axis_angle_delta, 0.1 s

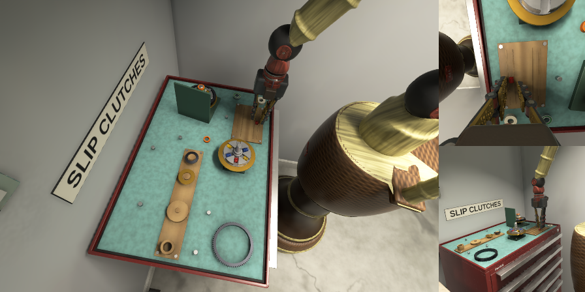R 434 31 42, 0 0 -100, 99 15 0, 22. Camera 452 542 609, 11 -51 -85, -94 -33 8

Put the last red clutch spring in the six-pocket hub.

position: 0.0 0.0 -1.1; rotation: -0.02 -0.05 1.00 0.7; gripper: 2.3
